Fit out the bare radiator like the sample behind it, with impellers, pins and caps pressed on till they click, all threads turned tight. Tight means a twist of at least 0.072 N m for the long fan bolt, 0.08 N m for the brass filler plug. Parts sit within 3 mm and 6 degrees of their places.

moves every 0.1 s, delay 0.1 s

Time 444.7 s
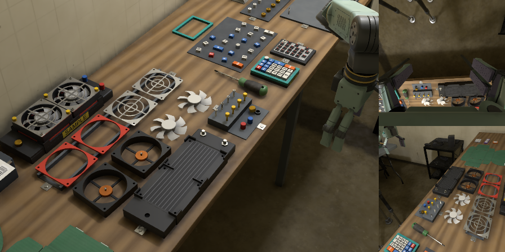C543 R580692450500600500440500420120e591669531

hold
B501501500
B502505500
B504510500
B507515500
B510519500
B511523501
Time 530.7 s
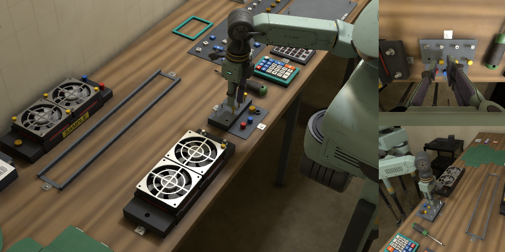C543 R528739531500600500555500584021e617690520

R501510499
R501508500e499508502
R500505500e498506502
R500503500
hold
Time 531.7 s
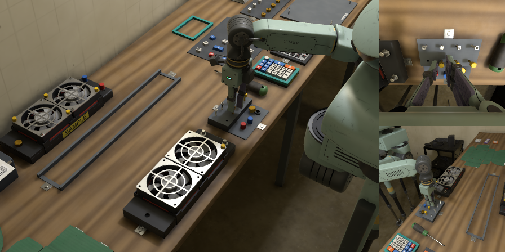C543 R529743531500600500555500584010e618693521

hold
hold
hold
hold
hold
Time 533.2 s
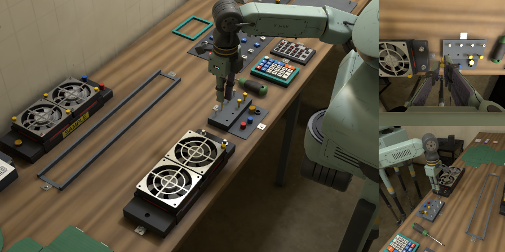C543 R515725514501600501554499584009e603678523

R464501456
R464501456e454496509
R464500455e450504510
R464500455e448500505
R464500455e445501502
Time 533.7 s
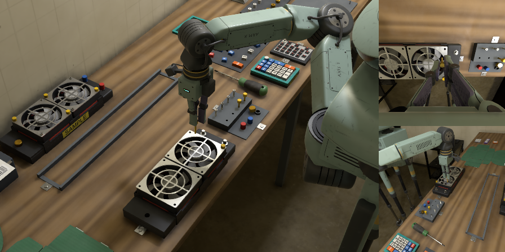C543 R498725493501600500554499584009e584675526

R464500455e443505500
R465501456e445501494
R464501455e443503490
R464500455e443507488
R466501458e448503483
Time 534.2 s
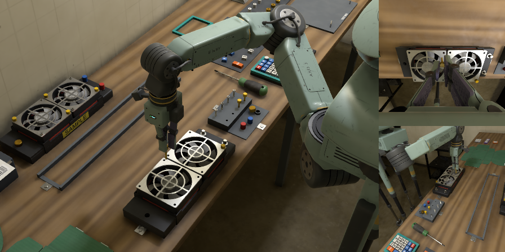C543 R477725468501600500554499584009e547676522

R467500460e454497479
R473500467e465496481
R481500477
R491502488
R497502497
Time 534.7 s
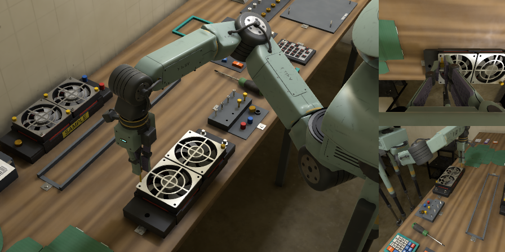C543 R465725453501600500554499584009e530675514

hold
hold
hold
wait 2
R500504500
R500507500
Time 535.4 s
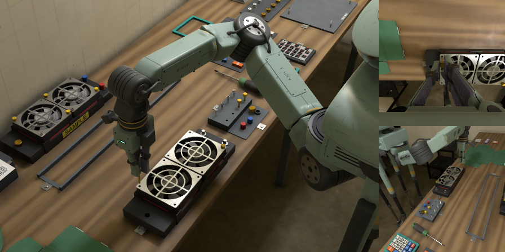C543 R465726453500600500554500584009e530675514

R500507501
R500505501
R500504500
R500504500
R500504500
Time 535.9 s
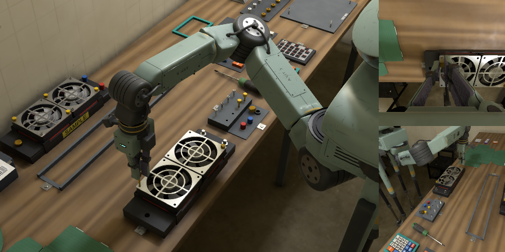C543 R465729453500600500554500584009e530676515

R500505500
hold
hold
hold
R500505500
R500510500
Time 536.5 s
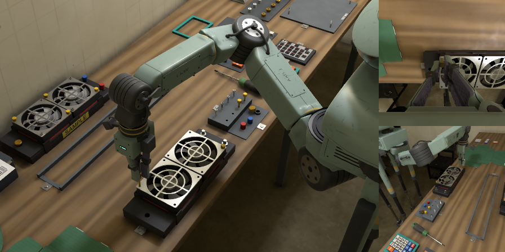C543 R465730453500600500554500584009e530677515

R500512500
R500512500
R500513500
R500513500
R500516500
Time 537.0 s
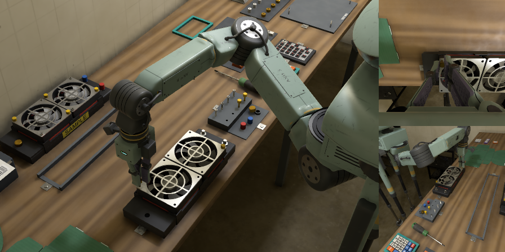C543 R465735453500600500554500584009e530679515

R500516500
R500515500
R500514500
R500514501
R500515501
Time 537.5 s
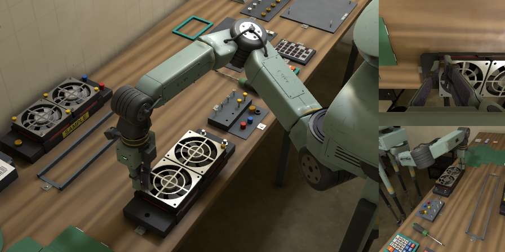C543 R465738453500600500554500584009e529680516

R500510501
R500504501
R500501501
R500499500
hold
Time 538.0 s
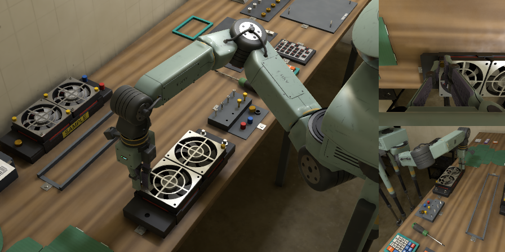C543 R465738453500600500554500584009e530680516

hold
R500500501500500500510
R500500501500500500509
hold
hold
R500496499
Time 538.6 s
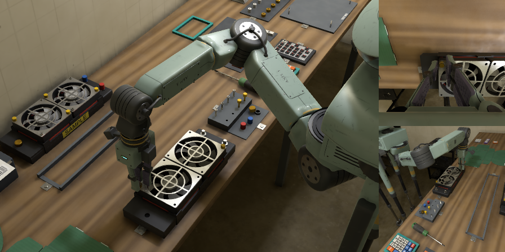C543 R465738453500600500554500584018e530680516

R501492500
R504491505500494500500
R508493512500486500500
R514496521500475500497
R520499529500466500500e526518520
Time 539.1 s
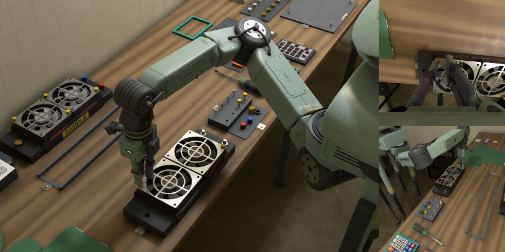C543 R468735457500600500537500593018e534680519

R524500536500458500500e532524523
R526500539500455500500
R527500540500452499500e542511518
R527501539501452499500e543505514
R526500539501453500500e545500510
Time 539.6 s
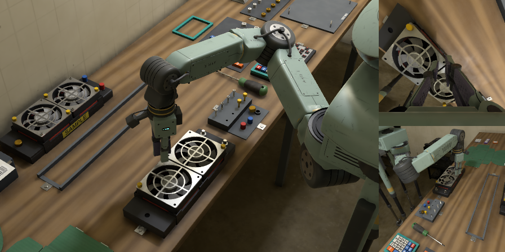C543 R482735477500600500457500591015e554689529

R527500540500452500500e545501507
R527500539501453499500e545497504
R527500539501452499500e547496502
R527500540500451499500e544499500
R527500539500452499500e542498497
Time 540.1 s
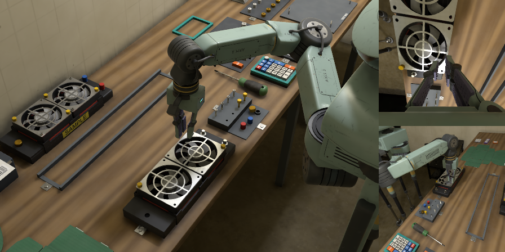C543 R496735498500600500403500526015e579689531

R527500539500452500500e541498495
R527500539501452500500e538500494
R526500540501452500500e534501493
R526501539501453499500e531501492
R524500536501456499500e528497491
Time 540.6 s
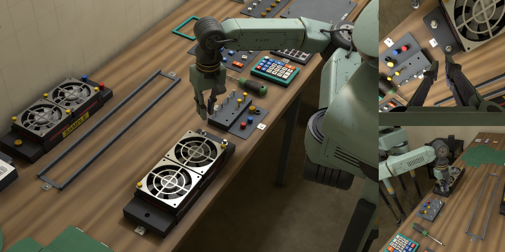C543 R510735519500600500417500444015e599689528

R521502531500462500500e523495491
R513508519500475500500
R507515510501486500500
R502514503
R501507501
